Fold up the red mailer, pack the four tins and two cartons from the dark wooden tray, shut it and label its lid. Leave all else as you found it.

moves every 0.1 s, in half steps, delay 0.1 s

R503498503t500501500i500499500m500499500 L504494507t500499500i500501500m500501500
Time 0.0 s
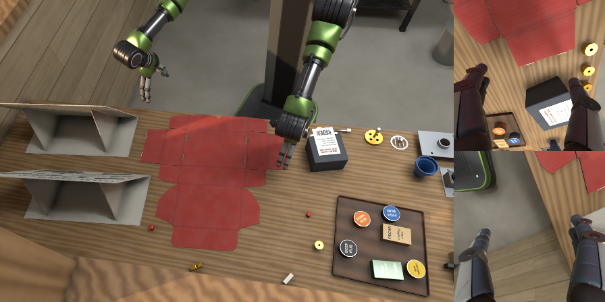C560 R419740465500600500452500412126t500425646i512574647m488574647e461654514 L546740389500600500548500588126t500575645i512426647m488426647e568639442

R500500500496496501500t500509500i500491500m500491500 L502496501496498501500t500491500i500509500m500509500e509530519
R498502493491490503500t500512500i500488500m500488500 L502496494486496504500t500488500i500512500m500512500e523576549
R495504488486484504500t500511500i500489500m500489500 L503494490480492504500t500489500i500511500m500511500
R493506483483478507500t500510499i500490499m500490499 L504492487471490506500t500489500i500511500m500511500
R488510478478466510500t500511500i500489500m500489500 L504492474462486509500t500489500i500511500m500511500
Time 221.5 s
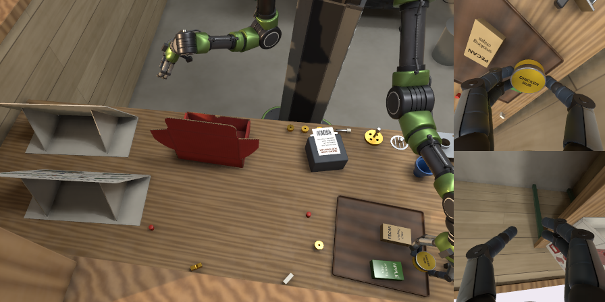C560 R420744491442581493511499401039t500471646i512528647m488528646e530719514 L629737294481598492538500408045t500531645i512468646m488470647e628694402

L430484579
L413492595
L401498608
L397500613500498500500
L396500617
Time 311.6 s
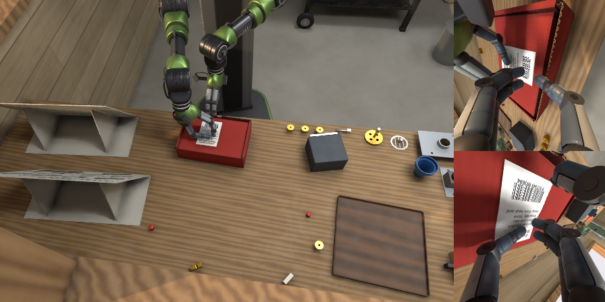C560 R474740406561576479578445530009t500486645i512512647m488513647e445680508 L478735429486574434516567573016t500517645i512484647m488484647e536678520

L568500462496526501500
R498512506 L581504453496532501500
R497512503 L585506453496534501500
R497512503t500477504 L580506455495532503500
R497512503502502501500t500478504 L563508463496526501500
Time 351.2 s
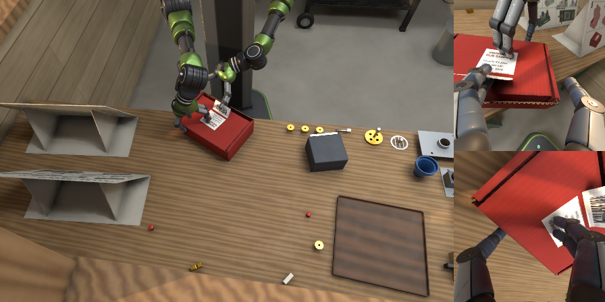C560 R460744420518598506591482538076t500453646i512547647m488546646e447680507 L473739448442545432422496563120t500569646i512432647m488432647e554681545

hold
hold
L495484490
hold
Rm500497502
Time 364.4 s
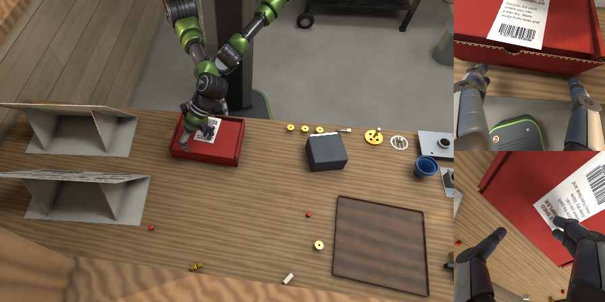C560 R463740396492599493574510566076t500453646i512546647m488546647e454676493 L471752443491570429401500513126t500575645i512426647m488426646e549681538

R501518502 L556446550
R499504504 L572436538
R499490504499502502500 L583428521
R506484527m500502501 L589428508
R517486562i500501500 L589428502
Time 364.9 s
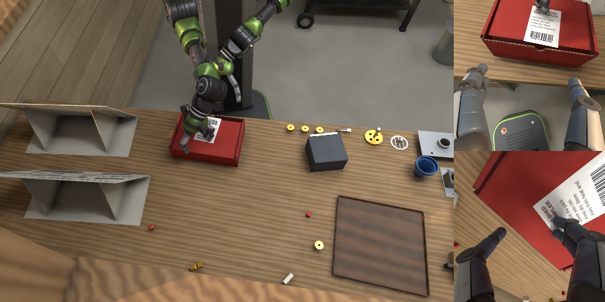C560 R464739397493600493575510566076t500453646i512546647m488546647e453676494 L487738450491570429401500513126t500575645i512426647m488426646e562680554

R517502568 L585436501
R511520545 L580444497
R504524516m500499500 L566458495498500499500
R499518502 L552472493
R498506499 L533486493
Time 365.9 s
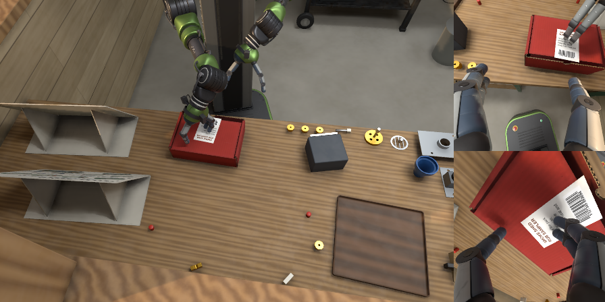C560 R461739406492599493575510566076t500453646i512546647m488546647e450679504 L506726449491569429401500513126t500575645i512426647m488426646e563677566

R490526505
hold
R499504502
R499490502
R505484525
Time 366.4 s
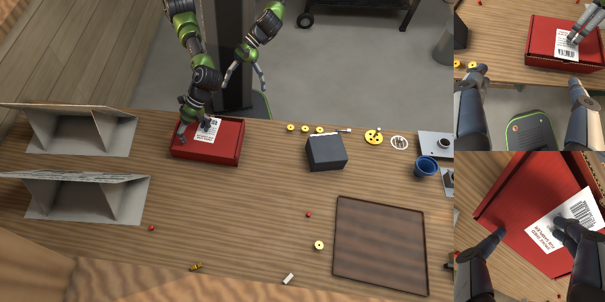C560 R460740407493600494575509566076t500453646i512546647m488546647e450679504 L506726449491569429401500513126t500575645i512426647m488426646e563678566

R515486555
R517502562
R510520543
R504524516
R502518501
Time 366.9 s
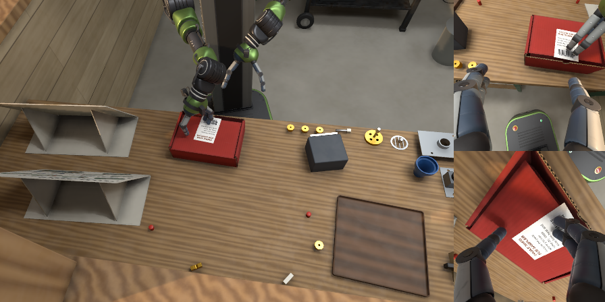C560 R462741416492599493575511566075t500453646i512546646m488545646e448680511 L506726450491569428401500513126t500575645i512426647m488426646e563677566

R498506499m500501500
R498490499
R516484494m500502501
R539484489
R543500490
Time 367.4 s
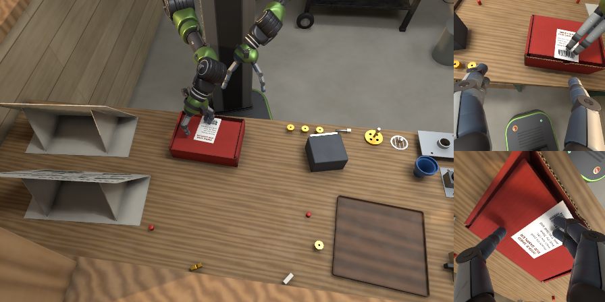C560 R465739414493599493575510566077t500453646i512546647m488547647e449680509 L506726449491570429401500513126t500575645i512426647m488426646e563678565

R526520495
R508524500
R500516500m500499500
R498504501
R498488501
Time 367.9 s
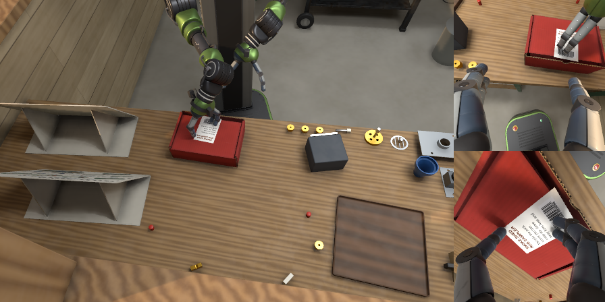C560 R469741414493600493575509566076t500453646i512546646m488546646e450680507 L506726449491569428401500513126t500575645i512426647m488426646e563677566

R496464501
R493440502m500501500
R492444506
R494466507
hold
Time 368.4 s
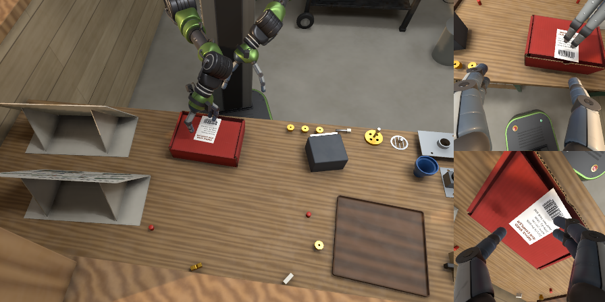C560 R468732414492599493575510566077t500453646i512546647m488547647e450680509 L506726449491569429401500513126t500575645i512426647m488426646e563677566

hold
hold
hold
hold
hold
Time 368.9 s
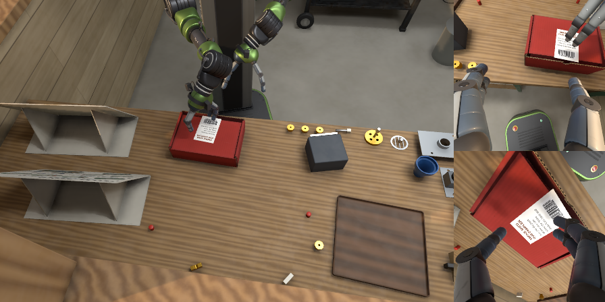C560 R467732414492599493575510566077t500453646i512546647m488547647e450680508 L506726449491569429401500513126t500575645i512426647m488426646e563677566

R499498504
hold
hold
R497476510t500498500i500502500m500502500
R492452520t500490500i500510500m500510500
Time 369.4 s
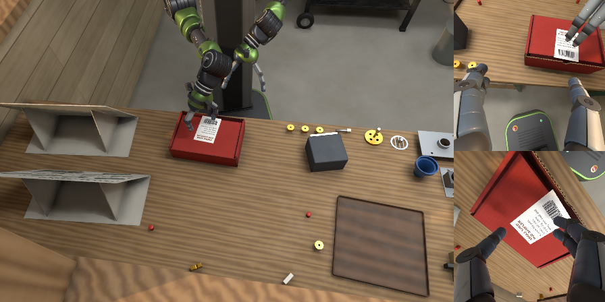C560 R467731414492599493575510566077t500453646i512547647m488547647e450680509 L506726449491569429401500513126t500575645i512426647m488426646e563677566

R482432538t500481500i500518500m500518500
R471428556t500476500i500524500m500524500
R459430573t500484500m500517500
R451438586t500490499i500510499m500510499 L499498502
R445450592
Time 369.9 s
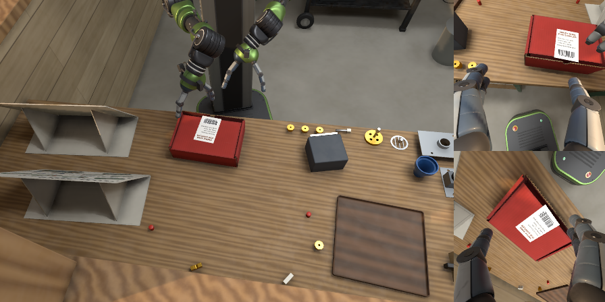C560 R460716427492599493575511566126t500427646i512573647m488573647e445681520 L506726449491569429401500513126t500575645i512426647m488426646e563677566

R443462593i500501500m500501500
R444474590
R451482579
R461488561
R472492544
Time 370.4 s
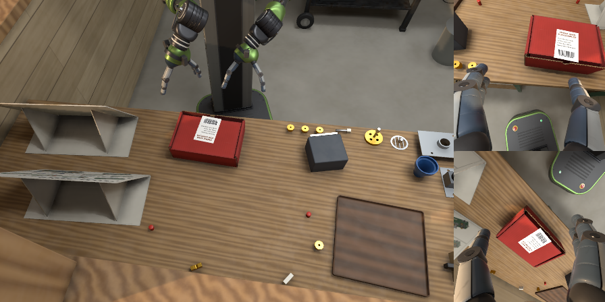C560 R448710445493599493575510566126t500425645i512574647m488574647e438680539 L506726449491569429401500513126t500575645i512426647m488426646e562678565

R484496524
hold
R499500504
hold
hold
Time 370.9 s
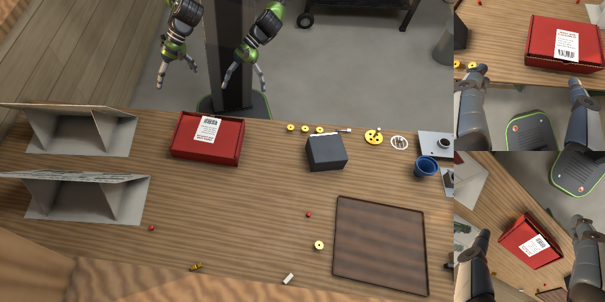C560 R446709448492599493575510566126t500425645i512574647m488574647e437679542 L506726449491569429401500513126t500575645i512426647m488426646e562678565

hold
hold
hold
hold
hold
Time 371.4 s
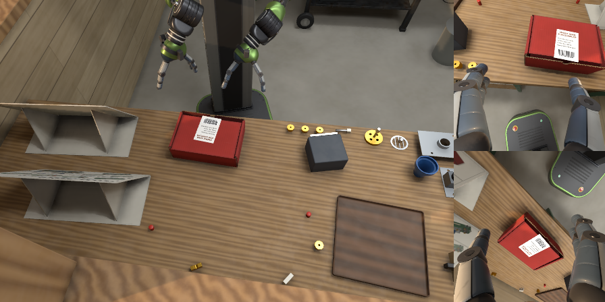C560 R446709448492599493575510566126t500425645i512574647m488574647e437679542 L506726449491569429401500513126t500575645i512426647m488426646e562678565

hold
hold
hold
hold
hold
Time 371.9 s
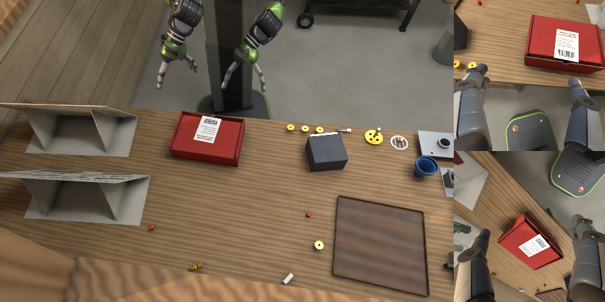C560 R446709448492599493575510566126t500425645i512574647m488574647e437679542 L506726449491569429401500513126t500575645i512426647m488426646e562678565

done
